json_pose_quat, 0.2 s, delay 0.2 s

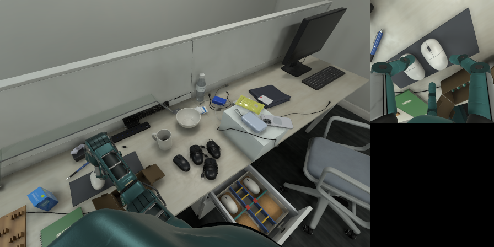R 104 538 831, 0 0 -100, 22 -98 0, 84, tips 0 -50 152, 43 25 153, -44 25 153. Base. Head 41 49. Camera 88 51 1515, 49 43 -76, 66 -75 0
{"arm": {"position": [0.104, 0.538, 0.831], "rotation": [0.000, -0.994, -0.111, 0.001], "gripper": 0.084, "thumb": [0.000, -0.050, 0.152], "index": [0.043, 0.025, 0.153], "middle": [-0.044, 0.025, 0.153]}, "base": [0.000, 0.000, 0.000], "head": [0.718, 0.858]}

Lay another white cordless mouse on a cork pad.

{"arm": {"position": [0.106, 0.539, 0.794], "rotation": [0.000, -0.992, -0.124, 0.001], "thumb": [0.000, -0.049, 0.153]}}
